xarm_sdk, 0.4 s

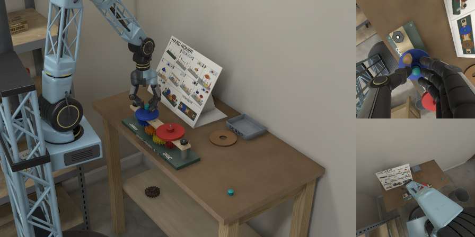R 460 108 143, 4 -1 -100, 92 -40 4, 19, tips 0 -21 176, 30 19 178, 0 21 178, -30 18 178. Base. Camera -333 -1745 1321, 39 76 -53, 89 -46 0
arm.set_servo_cartesian([459.8, 108.0, 142.6, 177.8, -0.1, 66.6])
arm.set_gripper_position(107)
arm.move_thumb(0.0, -21.1, 175.8)
arm.move_index(30.3, 18.6, 177.7)
arm.move_middle(0.0, 21.4, 178.1)
arm.move_ring(-30.3, 18.0, 177.8)
base.move(0.0, 0.0, 0.0)

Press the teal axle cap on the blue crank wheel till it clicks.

arm.set_servo_cartesian([460.7, 107.7, 146.2, 177.8, -0.2, 66.6])
arm.set_gripper_position(19)
arm.move_thumb(0.0, -16.1, 173.8)
arm.move_index(30.3, 16.6, 176.8)
arm.move_middle(0.0, 16.4, 177.1)
arm.move_ring(-30.3, 16.0, 176.8)
base.move(-0.1, 0.0, 0.0)
